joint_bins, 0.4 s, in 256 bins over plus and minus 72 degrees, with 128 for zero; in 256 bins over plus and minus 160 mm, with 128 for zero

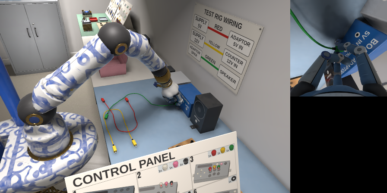R joints 4 46 29 95 -64 28 67, 658 138 47, 47 0 -88, 88 -1 47, 15, tips 0 24 114, 11 0 142, -11 0 142. Torso joints 534. Base. Camera 231 -552 669, 27 75 -60, 95 -31 4

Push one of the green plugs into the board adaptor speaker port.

129 130 129 124 130 130 125 34 128 128 128 128 128 128 128 128 128 128 128 128 128
